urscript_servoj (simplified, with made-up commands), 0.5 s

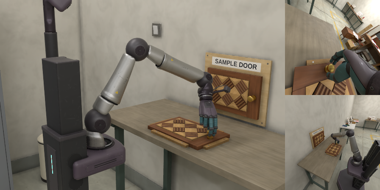R joints 21 31 -3 84 -35 78 116, 460 -292 853, 0 1 -100, -61 -79 -1, 35, tips 15 22 125, 23 72 125, 6 72 125, -10 40 65, -21 39 59. Torso joints 495. Base. Camera -620 -1150 1377, 61 75 -26, 78 -63 0
servoj([0.3647, 0.5376, -0.0543, 1.4742, -0.6040, 1.3558, 2.0188])
rq_move(161)
set_thumb([0.015, 0.022, 0.125])
set_index([0.023, 0.072, 0.125])
set_middle([0.006, 0.072, 0.125])
set_ring([-0.010, 0.040, 0.065])
set_little([-0.021, 0.039, 0.059])
set_torso([0.495])
set_base([0.000, 0.000, 0.0000])

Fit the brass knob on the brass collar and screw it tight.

servoj([0.5921, 0.2682, 0.0762, 1.8664, -0.7154, 0.5646, 1.1059])
set_thumb([0.015, 0.021, 0.125])
set_index([0.023, 0.072, 0.126])
set_middle([0.006, 0.071, 0.125])
